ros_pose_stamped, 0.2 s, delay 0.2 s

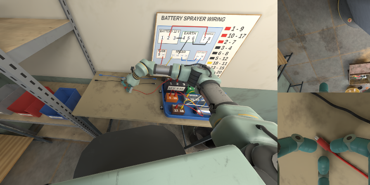R 588 -4 17, 24 47 -85, -40 -75 -53, 22, tips 0 -19 133, 16 9 133, -17 9 133. L 220 384 325, 0 0 -100, 0 -100 0, 142, tips 0 82 147, 71 -41 147, -71 -41 147. Base. Head -10 50. Camera 101 -11 529, 63 -11 -77, -17 -99 0
right_pose: {position: {x: 0.5877, y: -0.0042, z: 0.0173}, orientation: {x: -0.933, y: 0.233, z: -0.064, w: 0.267}}
right_gripper: {position: 0.0223}
right_thumb: {thumb_x: 0.0000, thumb_y: -0.0193, thumb_z: 0.1328}
right_index: {index_x: 0.0165, index_y: 0.0094, index_z: 0.1326}
right_middle: {middle_x: -0.0167, middle_y: 0.0093, middle_z: 0.1329}
left_pose: {position: {x: 0.2201, y: 0.3843, z: 0.3253}, orientation: {x: 1.000, y: 0.000, z: -0.001, w: 0.001}}
left_gripper: {position: 0.1421}
left_thumb: {thumb_x: 0.0000, thumb_y: 0.0820, thumb_z: 0.1466}
left_index: {index_x: 0.0711, index_y: -0.0410, index_z: 0.1465}
left_middle: {middle_x: -0.0711, middle_y: -0.0410, middle_z: 0.1465}
base: {forward: 0.0000, left: 0.0000, turn_left: 0.000}
head: {pan: -0.173, tilt: 0.874}

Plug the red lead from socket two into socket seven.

right_pose: {position: {x: 0.5878, y: -0.0028, z: 0.0054}, orientation: {x: -0.933, y: 0.233, z: -0.065, w: 0.267}}
right_gripper: {position: 0.0224}
right_thumb: {thumb_x: 0.0000, thumb_y: -0.0192, thumb_z: 0.1328}
right_index: {index_x: 0.0162, index_y: 0.0093, index_z: 0.1324}
right_middle: {middle_x: -0.0167, middle_y: 0.0092, middle_z: 0.1330}
left_pose: {position: {x: 0.2200, y: 0.3840, z: 0.3254}, orientation: {x: 1.000, y: 0.000, z: -0.001, w: 0.000}}
base: {forward: 0.0001, left: -0.0002, turn_left: 0.000}
